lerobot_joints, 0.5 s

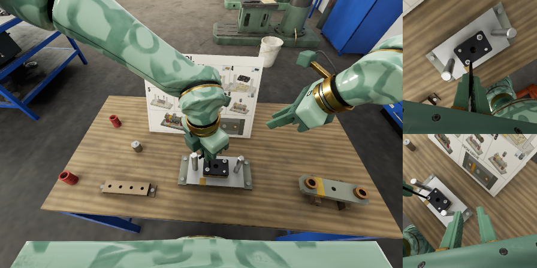R joints 88 68 -79 135 -120 79 -6, 397 -191 236, 32 38 -87, 78 -62 1, 24. L joints 124 3 -125 113 -81 54 27, 336 -15 162, -4 -8 -100, -77 -63 8, 5. Torso joints 385. Base. Head 0 54. Camera 123 -1 552, 59 0 -81, 0 -100 0
{"right_j1.pos": 87.6, "right_j2.pos": 68.4, "right_j3.pos": -79.0, "right_j4.pos": 135.5, "right_j5.pos": -120.0, "right_j6.pos": 78.6, "right_j7.pos": -5.7, "right_grip.pos": 22, "left_j1.pos": 124.4, "left_j2.pos": 2.6, "left_j3.pos": -125.1, "left_j4.pos": 113.0, "left_j5.pos": -81.5, "left_j6.pos": 53.7, "left_j7.pos": 27.2, "left_grip.pos": 5, "t1.pos": 385.0, "forward.pos": 0.0, "left.pos": 0.0, "turn_left.pos": 0.0, "pan.pos": 0.0, "tilt.pos": 54.0}

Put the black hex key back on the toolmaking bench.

{"right_j1.pos": 97.8, "right_j2.pos": 52.9, "right_j3.pos": -73.8, "right_j4.pos": 133.4, "right_j5.pos": -110.4, "right_j6.pos": 87.7, "right_j7.pos": -8.3, "right_grip.pos": 24, "left_j1.pos": 106.5, "left_j2.pos": 33.0, "left_j3.pos": -111.2, "left_j4.pos": 113.5, "left_j5.pos": -62.8, "left_j6.pos": 47.2, "left_j7.pos": 10.2, "left_grip.pos": 0, "t1.pos": 385.3, "forward.pos": 0.0, "left.pos": 0.0, "turn_left.pos": 0.0, "pan.pos": 0.0, "tilt.pos": 54.0}
